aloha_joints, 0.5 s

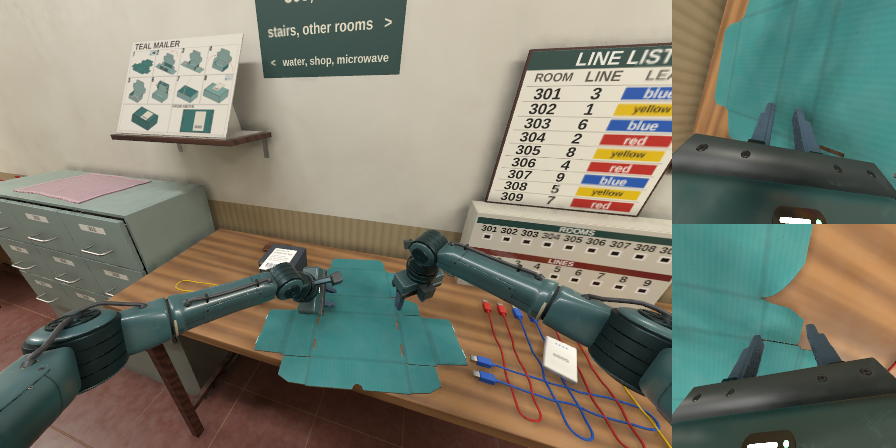R joints 70 32 -74 75 62 -80 22, 601 -199 861, 26 -2 -97, 32 -94 10, 60. L joints 69 22 -86 74 60 -39 -44, 629 12 847, 52 -45 -72, -79 7 -61, 26. Torso joints 378. Base. Head 0 27. Camera 120 0 1336, 89 0 -45, 0 -100 0
[1.204, 0.389, -1.493, 1.288, 1.047, -0.677, -0.773, 0.24, 1.227, 0.558, -1.300, 1.309, 1.084, -1.391, 0.388, 0.55, 0.378, 0.000, 0.000, 0.000, -0.002, 0.471]

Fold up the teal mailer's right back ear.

[1.198, 0.381, -1.497, 1.276, 1.048, -0.674, -0.777, 0.24, 1.196, 0.520, -1.220, 1.237, 1.116, -1.413, 0.666, 0.55, 0.378, 0.000, 0.000, 0.000, -0.002, 0.472]
